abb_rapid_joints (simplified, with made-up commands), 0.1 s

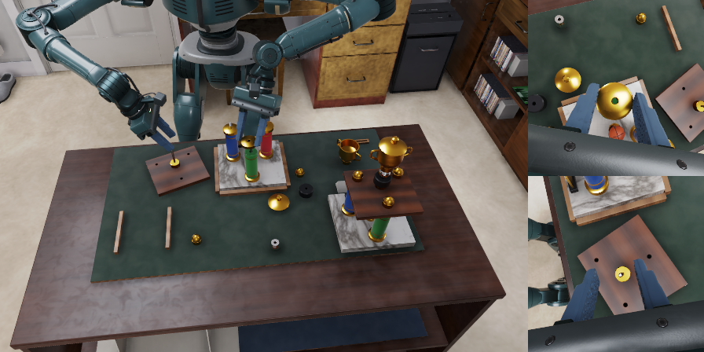R joints 82 37 -95 97 -77 59 -46, 453 -50 121, -7 48 -87, 99 16 1, 42. L joints 108 53 -115 119 -112 55 56, 499 179 193, 50 -17 -85, -32 -95 0, 41. Torso joints 403. Base. Camera 1251 302 925, -65 -7 -76, -11 99 -1
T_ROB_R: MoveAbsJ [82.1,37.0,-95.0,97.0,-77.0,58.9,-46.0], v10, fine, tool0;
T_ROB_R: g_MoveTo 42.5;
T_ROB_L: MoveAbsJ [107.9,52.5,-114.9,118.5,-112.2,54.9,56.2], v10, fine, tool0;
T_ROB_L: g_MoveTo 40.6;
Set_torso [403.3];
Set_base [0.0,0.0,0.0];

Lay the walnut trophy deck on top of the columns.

T_ROB_R: MoveAbsJ [82.1,37.0,-95.0,96.9,-77.1,58.9,-46.0], v10, fine, tool0;
T_ROB_L: MoveAbsJ [108.4,53.5,-116.7,120.5,-113.8,54.3,57.7], v100, fine, tool0;
T_ROB_L: g_MoveTo 30.8;
Set_base [0.1,-0.1,0.0];
